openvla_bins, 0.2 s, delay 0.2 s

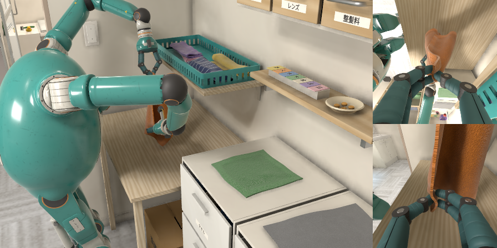R -130 16 1643, -39 4 92, 88 -28 39, 0, tips 0 -8 143, 12 9 145, -12 8 145. L -146 -216 1640, 17 98 9, 92 -19 34, 0, tips 0 6 143, 12 -8 145, -12 -8 146. Base. Camera 868, -3 -90 -43

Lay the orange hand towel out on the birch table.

134 124 112 122 144 113 0 128 128 128 128 128 128 128 128 128 127 130 132 128 128 128 0 128 128 128 128 128 128 128 128 128 128 128 128
